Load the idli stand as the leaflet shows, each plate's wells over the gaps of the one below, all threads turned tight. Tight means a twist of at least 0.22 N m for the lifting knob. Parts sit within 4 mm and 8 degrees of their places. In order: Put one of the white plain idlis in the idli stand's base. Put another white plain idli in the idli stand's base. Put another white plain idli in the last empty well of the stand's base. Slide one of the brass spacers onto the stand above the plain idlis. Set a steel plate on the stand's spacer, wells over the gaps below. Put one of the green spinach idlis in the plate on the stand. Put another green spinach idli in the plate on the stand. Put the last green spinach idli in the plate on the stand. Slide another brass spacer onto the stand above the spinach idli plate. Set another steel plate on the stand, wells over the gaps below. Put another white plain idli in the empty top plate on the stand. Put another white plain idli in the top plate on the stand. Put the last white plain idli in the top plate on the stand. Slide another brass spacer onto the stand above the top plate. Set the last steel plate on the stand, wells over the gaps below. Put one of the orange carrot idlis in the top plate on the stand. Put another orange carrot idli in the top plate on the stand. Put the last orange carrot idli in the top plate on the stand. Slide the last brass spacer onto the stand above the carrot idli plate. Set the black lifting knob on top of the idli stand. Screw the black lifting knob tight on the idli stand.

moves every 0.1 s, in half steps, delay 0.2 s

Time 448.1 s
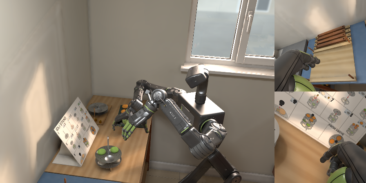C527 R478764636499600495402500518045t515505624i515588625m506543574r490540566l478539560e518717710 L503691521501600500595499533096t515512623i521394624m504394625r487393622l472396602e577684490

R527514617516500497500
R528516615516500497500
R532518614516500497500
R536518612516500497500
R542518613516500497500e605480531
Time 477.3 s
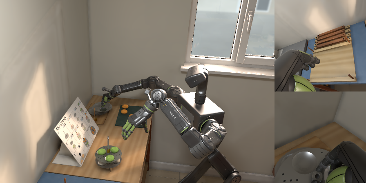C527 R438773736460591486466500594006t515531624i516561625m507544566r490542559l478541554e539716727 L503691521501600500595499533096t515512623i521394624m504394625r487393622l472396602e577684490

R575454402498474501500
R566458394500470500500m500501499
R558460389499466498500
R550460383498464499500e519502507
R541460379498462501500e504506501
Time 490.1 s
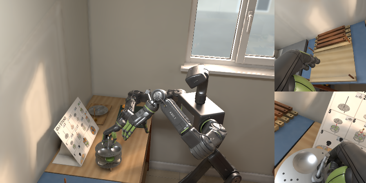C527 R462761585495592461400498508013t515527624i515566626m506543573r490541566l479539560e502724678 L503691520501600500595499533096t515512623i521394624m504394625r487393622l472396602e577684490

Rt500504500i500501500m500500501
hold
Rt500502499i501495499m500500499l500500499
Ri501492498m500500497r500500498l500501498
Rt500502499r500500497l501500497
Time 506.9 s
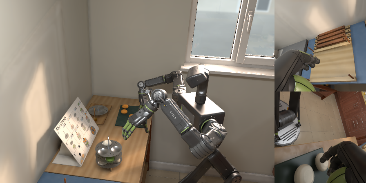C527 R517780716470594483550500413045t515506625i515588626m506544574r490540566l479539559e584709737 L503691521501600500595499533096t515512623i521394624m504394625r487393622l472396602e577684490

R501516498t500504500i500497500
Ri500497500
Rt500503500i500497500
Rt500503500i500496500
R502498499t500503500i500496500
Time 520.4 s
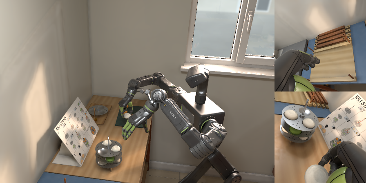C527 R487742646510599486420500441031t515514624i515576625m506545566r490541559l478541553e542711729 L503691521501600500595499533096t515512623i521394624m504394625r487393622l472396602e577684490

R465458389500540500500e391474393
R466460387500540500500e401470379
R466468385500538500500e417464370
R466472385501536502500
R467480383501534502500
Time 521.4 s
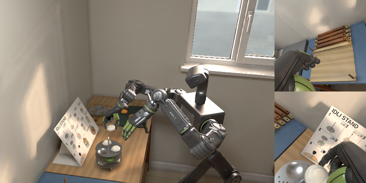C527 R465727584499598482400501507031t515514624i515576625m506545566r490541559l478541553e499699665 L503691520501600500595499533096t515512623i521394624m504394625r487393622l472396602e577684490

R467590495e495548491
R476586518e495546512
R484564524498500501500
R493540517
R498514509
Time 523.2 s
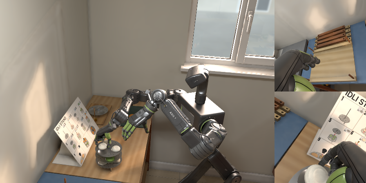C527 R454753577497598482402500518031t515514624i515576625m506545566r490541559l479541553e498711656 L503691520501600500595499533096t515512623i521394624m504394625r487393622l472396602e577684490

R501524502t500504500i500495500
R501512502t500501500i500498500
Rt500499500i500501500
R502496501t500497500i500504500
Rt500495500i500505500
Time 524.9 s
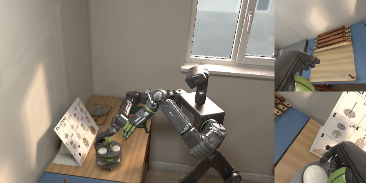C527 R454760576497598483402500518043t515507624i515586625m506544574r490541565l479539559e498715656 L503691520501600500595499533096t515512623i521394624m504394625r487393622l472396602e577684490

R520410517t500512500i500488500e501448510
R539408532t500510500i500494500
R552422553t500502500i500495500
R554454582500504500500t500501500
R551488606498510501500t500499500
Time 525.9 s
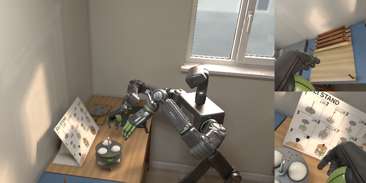C527 R469741611493598479405500530019t515522624i515570625m507543574r490540566l479539559e506707691 L503691521501600500595499533096t515512623i521394624m504394625r487393622l472396602e577684490

R480548615495526504500
R473546612493528504500
R466546610493530504500
R461544608493530504500
R457544607493528504500e546504541
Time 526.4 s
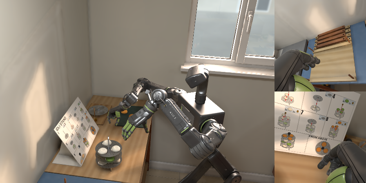C527 R464753639486596476414500550020t515522625i515571625m507543574r490540566l479539560e518713710 L503691521501600500595499533096t515512623i521394624m504394625r487393622l472396602e577684490

R452544604493528506500e536500529
R449542603496528507500
R446542600495528506500
R444540598495526506500
R439538598496524507500
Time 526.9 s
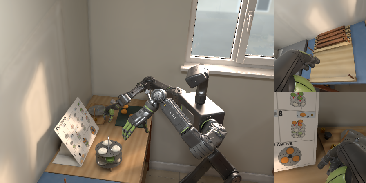C527 R450766669475593475431500572020t515522625i515571625m507544574r490540566l479539560e530715721 L503691521501600500595499533096t515512623i521394624m504394625r487393622l472396602e577684490

R436538594498522507500
R437534582497518505500
R443528569499514504500
R458518548
R473508527501502502500e483500486
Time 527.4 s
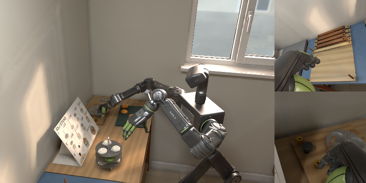C527 R433777695465591478447501585020t515522625i515571625m507544574r490540566l479539560e529719720 L503691521501600500595499533096t515512623i521394624m504394625r487393622l472396602e577684490

R489502512
hold
hold
hold
hold
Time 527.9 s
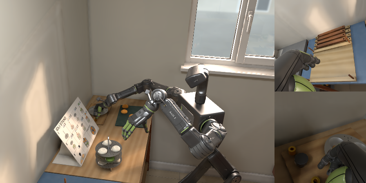C527 R426780704464591479450500587020t515522625i515571625m507544574r490540566l479539560e526720718 L503691521501600500595499533096t515512623i521394624m504394625r487393622l472396602e577684489

hold
R501496496
R502496493
hold
hold
R503512503
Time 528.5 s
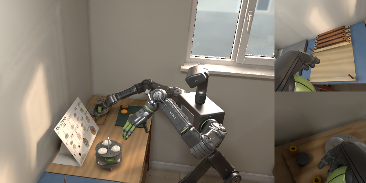C527 R426780703464591479450500587020t515522625i515571625m507544574r490540566l479539560e526720718 L503691521501600500595499533096t515512623i521394624m504394625r487393622l472396602e577684490

R504528505t500504499i500496500
R505532503t500505499i500497500m500500499r500500499l500500499
R504524501t500506500i500497500m499500500r499500500
R504512499i500496500
R501502498t500503500m500500501
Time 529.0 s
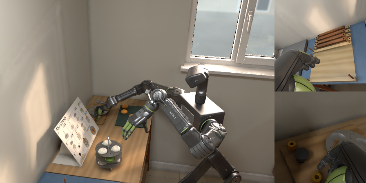C527 R426787704464591479450500587014t515527624i516568625m506543574r490540566l478539559e526722717 L503691521501600500595499533096t515512623i521394624m504394625r487393622l472396602e577684490

Rt500504500i500496500
Rt500504500i500496500l501500500
Rt500504500i500496500
Rt499500500i499500500
Rt500503499i500497499m500500498r500500499l500500499
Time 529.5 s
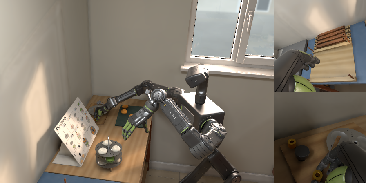C527 R426788703463591479450500587007t515531625i516564626m506543575r490540566l479539559e525722717 L503691521501600500595499533096t515512623i521394624m504394625r487393622l472396602e577684490

Rm500500497r500500497l500500498
Rt501505499i501496499m500500497
Rm500500497r500500497l500500498
Rr500501498
Ri500496499m500500498
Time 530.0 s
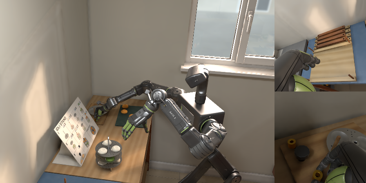C527 R426788703463591479450500587006t515532624i516563625m507544571r490540563l478539557e525722717 L503691521501600500595499533096t515512623i521394624m504394625r487393622l472396602e577684490

Rt500503499
hold
hold
R502494501
hold
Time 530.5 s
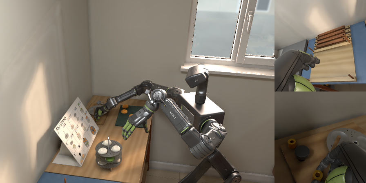C527 R426788703463591479450500587006t515532624i515563625m507544569r490541562l478539556e525722717 L503691521501600500595499533096t515512623i521394624m504394625r487393622l472396602e577684490

hold
hold
R507478489500498500500t501506499i501495499m500500499r500500499l501501499
R515456479500494500500m500500498r500500498l501501498
R525436457500486500500i501494499r500501498
R534426433500478500500m500500498l500500498
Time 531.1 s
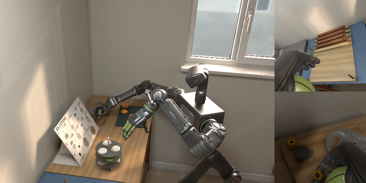C527 R426786703464591479450500586006t515532624i515563625m507544569r490541562l478540556e526721717 L503691521501600500595499533096t515512623i521394624m504394625r487393622l472396602e577684490

R539424413500470500500r500501499
R540430402500464500500l500500499
R538436397500460500500r500500499
R537442393500458500500
R536448389498456501500e488486493
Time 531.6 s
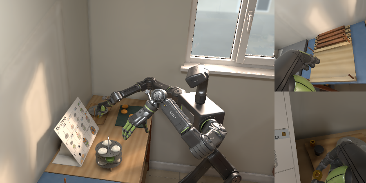C527 R435768684469591471432500573006t515533625i516563626m507544567r490542559l478540554e531717722 L503691521501600500595499533096t515512623i521394624m504394625r487393622l472396602e577684490

R534452385498452501500
R532454384500452500500
R531458382500452500500
R530460383500452500500
R527464381498454499500
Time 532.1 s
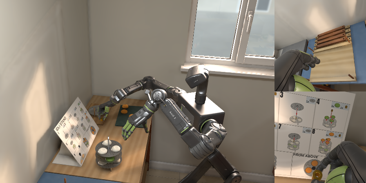C527 R445753649486591460406500534006t515533625i516563626m507544567r490542559l478540553e525714718 L503691521501600500595499533096t515512623i521394624m504394625r487393622l472396602e577684490

R527464381498456499500e453488454
R527464381500456500500e450486446
R529464381501460502500e452490437
R530466383498464501500e452490429
R527464389498468501500e455488428
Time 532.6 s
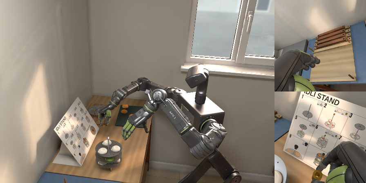C527 R453745620503591458400500494006t515533625i516563626m507544567r490542559l478540553e515712707 L503691521501600500595499533096t515512623i521394624m504394625r487393622l472396602e577684490

R525466403500474500500e463486432 Le500498500
R520472429500484500500
R516482456498492501500
R509486481498496501500
R503494497
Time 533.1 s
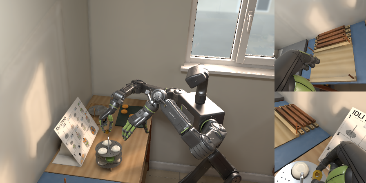C527 R460737592514591461405501468006t515533625i516563626m507544567r490542559l478540553e505708689 L503691520501600500595499533096t515512623i521394624m504394625r487393622l472396602e577684489

hold
hold
hold
hold
R502500501
hold
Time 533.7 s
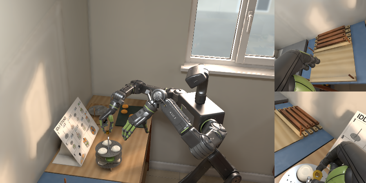C527 R461735589515591460406500466006t515533625i516563626m507544567r490542559l478540553e504708687 L503691520501600500595499533096t515512623i521394624m504394625r487393622l472396602e577684490

hold
hold
R506498492
R509500483
R509504483
R507506489
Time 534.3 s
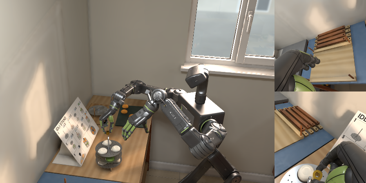C527 R461736587515590460406500466006t515533625i516563626m507544567r490542559l478540553e503708686 L503691521501600500595499533096t515512623i521394624m504394625r487393622l472396602e577684490

R505506494t502506498
R504506499
R502506501
R502506501
R502506501
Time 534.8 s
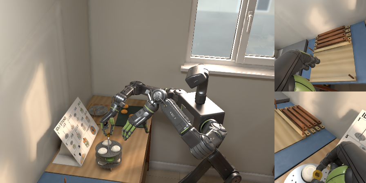C527 R462738586515591460406500466005t516533624i516563626m507544567r490542559l478540553e503709685 L503691520501600500595499533096t515512623i521394624m504394625r487393622l472396602e577684490

R502506501
R502504501
hold
hold
hold
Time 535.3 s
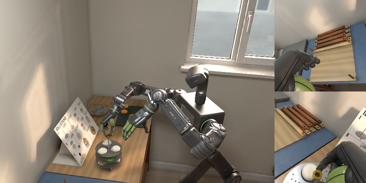C527 R462740586515591460406500466005t516533624i516563626m507544567r490542559l478540553e503710685 L503691520501600500595499533096t515512623i521394624m504394625r487393622l472396602e577684490

R502516501
R502538501
R502558499
R502566499e500522500
R502552501e502518501
R503530503t500504499i500495498e502516501 Le496502499
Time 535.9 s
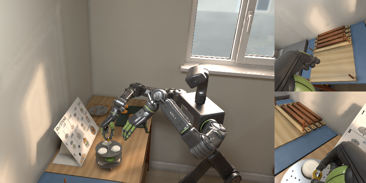C527 R462748586515591460406500466005t516533624i516563626m507544567r490542559l478540553e503714686 L503691520501600500595499533096t515512623i521394624m504394625r487393622l472396602e577684490

R502512501t500501500i500498500
Rt500499500i500501500
Rt500497500i500503500
Rt500495500i500505500
Rt500492500i500508500m500500502r500499503l500500502
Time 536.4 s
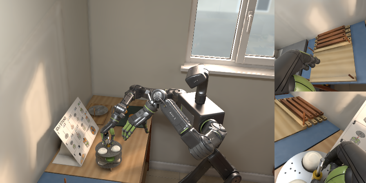C527 R462757586514591460406500466007t516532624i515564626m507544567r490542559l478540553e504717686 L503691520501600500595499533096t515512623i521394624m504394625r487393622l472396602e577685490

Ri500505500r500498503
Rm500500506r500498504
Rm500500506r500499503l500500502
hold
Rr500500502
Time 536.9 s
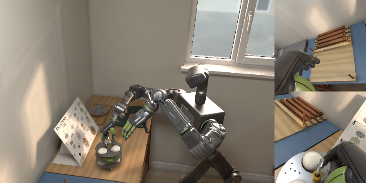C527 R462756586514591460406500466019t516524624i515571626m507543571r490540563l478540555e504717686 L503691520501600500595499533096t515512623i521394624m504394625r487393622l472396602e577685490

Rl500500502
Rr500501502
Rl501500501
Rl501500501
R501496504
R497486518500502500500l500499501
R491474538500506500500t500498500i500501500
R483472570500514500500
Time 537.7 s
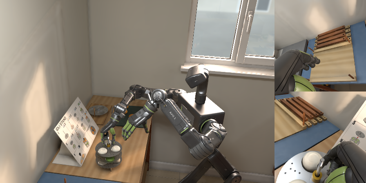C527 R462756586515591460406500466019t516523624i515571626m507544574r490540566l479540559e504717687 L503691520501600500595499533096t515512623i521394624m504394625r487393622l472396602e577685490

R479476598500522500500
R476486614500530500500
R474496623500534500500e547490572
R475506625500538500500
R474508623500540500500
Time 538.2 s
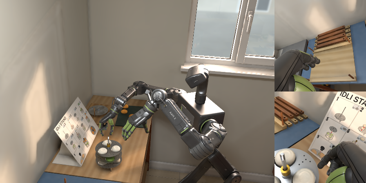C527 R457751607508590458402500483021t515522624i515572626m507544574r490540566l478539559e511715701 L503691521501600500595499533096t515512623i521394624m504394625r487393622l472396602e577685490

R476514622502542499500
R476518622502546499500
R477520620500548500500
R479522619500548500500
R479524619502548499500
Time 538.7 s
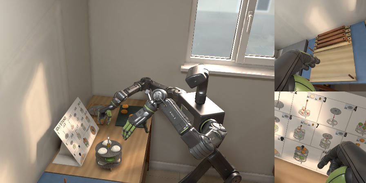C527 R448754641491591459402501522021t515522624i515572626m507544574r490540566l478539559e524715717 L503691521501600500595499533096t515512623i521394624m504394625r487393622l472396602e576685490

R479526619502548499500
R479526617501548502500e519496515
R476528616501548502500e513496509
R477528618502548499500
R479530617502546499500
